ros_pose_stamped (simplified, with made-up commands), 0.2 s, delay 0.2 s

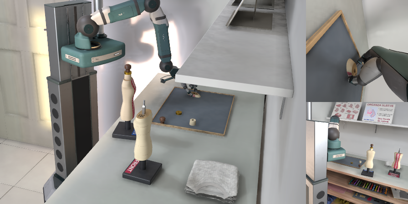R 421 461 20, 64 5 -76, -7 100 1, 21, tips 15 21 125, 15 72 125, 6 43 74. Base. Camera 1542 -1178 861, -60 68 -42, 74 67 3
pose: {position: {x: 0.4213, y: 0.4609, z: 0.0199}, orientation: {x: -0.030, y: 0.938, z: 0.018, w: 0.344}}
gripper: {position: 0.0215}
thumb: {thumb_x: 0.0147, thumb_y: 0.0210, thumb_z: 0.1246}
index: {index_x: 0.0153, index_y: 0.0717, index_z: 0.1255}
middle: {middle_x: 0.0064, middle_y: 0.0433, middle_z: 0.0739}
base: {forward: 0.0000, left: 0.0000, turn_left: 0.000}

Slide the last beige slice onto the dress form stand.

pose: {position: {x: 0.4213, y: 0.4612, z: 0.0258}, orientation: {x: -0.030, y: 0.938, z: 0.018, w: 0.344}}
gripper: {position: 0.0056}
thumb: {thumb_x: 0.0148, thumb_y: 0.0272, thumb_z: 0.1236}
index: {index_x: 0.0154, index_y: 0.0654, index_z: 0.1245}
middle: {middle_x: 0.0064, middle_y: 0.0433, middle_z: 0.0685}
